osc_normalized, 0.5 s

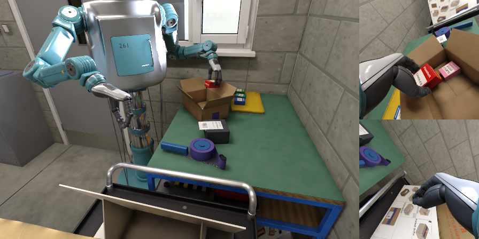R 584 -182 1092, 35 -3 -94, 66 71 22, 0, tips 15 41 124, 22 51 125, 5 50 125. L 216 435 1008, 1 -13 -99, -100 3 -2, 45, tips 15 -16 124, 21 -76 125, 4 -76 126. Base. Camera 1150 -269 1409, -78 39 -49, 46 89 -3

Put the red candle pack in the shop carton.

[0.000, 0.000, 0.000, 0.000, 0.000, 0.000, 1.00, 0.000, 0.000, 0.000, 0.000, 0.000, 0.000, 0.000, 0.000, 0.000, -0.167, -0.144, -0.235, 0.176, 0.022, -0.045, 0.38, 0.006, 0.003, -0.002, 0.000, 0.000, 0.000, 0.000, 0.000, 0.000, 0.000, 0.000, 0.000]
